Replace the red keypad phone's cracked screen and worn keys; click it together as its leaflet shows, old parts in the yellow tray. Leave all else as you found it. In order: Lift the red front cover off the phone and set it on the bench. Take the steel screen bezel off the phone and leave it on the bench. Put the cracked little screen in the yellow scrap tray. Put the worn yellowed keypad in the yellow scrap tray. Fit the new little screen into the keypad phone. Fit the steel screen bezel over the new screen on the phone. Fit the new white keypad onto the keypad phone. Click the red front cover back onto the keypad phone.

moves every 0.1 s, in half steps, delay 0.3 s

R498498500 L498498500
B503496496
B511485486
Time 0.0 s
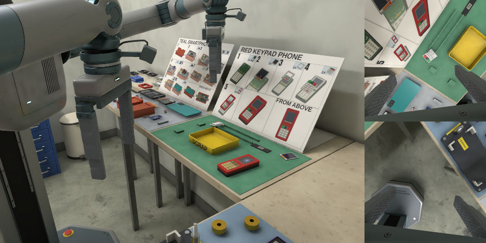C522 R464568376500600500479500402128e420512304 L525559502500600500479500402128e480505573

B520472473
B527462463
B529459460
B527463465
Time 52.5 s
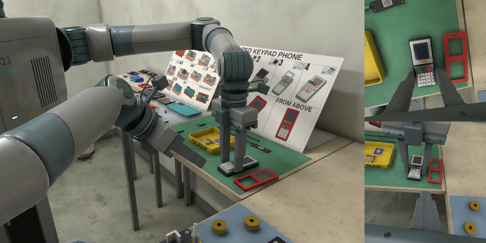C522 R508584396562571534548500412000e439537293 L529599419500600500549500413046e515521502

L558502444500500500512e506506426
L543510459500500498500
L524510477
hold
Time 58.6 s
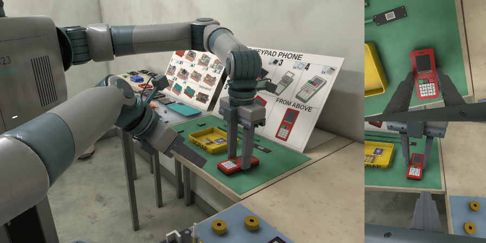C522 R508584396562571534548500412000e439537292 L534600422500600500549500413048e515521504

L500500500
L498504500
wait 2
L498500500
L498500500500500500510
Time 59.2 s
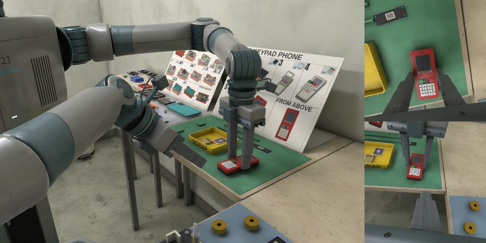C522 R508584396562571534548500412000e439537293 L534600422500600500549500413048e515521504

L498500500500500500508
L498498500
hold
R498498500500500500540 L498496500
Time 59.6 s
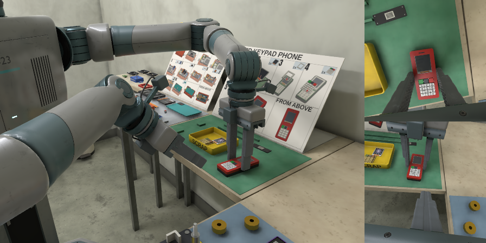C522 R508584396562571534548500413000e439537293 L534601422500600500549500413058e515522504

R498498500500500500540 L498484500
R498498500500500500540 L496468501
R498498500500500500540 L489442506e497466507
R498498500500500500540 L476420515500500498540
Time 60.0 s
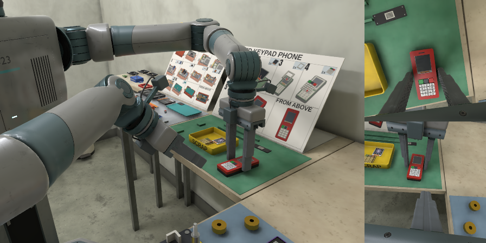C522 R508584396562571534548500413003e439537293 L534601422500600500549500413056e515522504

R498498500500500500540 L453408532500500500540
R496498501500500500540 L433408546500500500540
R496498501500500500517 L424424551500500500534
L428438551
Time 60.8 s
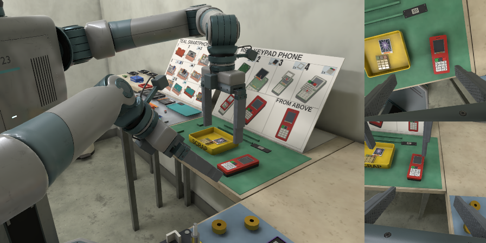C522 R508584396562571534548500413128e439536292 L523580429501600499549499413128e511510515

hold
hold
R498498500
hold
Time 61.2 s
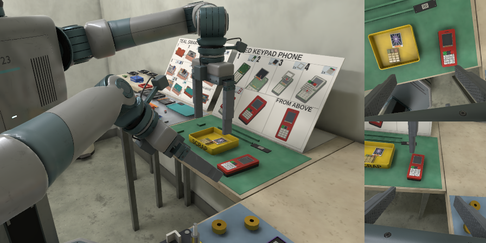C522 R508584396562571534548500413128e439536292 L516576434500600500549500413128e510508519

hold
hold
hold
hold
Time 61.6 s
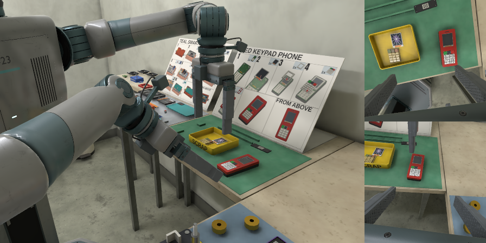C522 R508584396562571534548500413128e439536292 L516576434500600500549500413128e510508518

hold
hold
hold
hold
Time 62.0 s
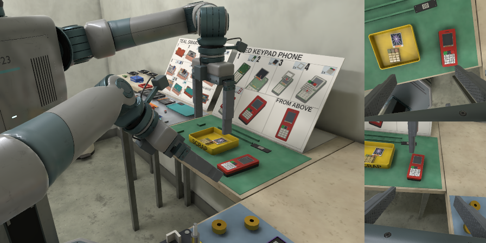C522 R508584396562571534548500413128e439536292 L516576434500600500549500413128e510508518

done
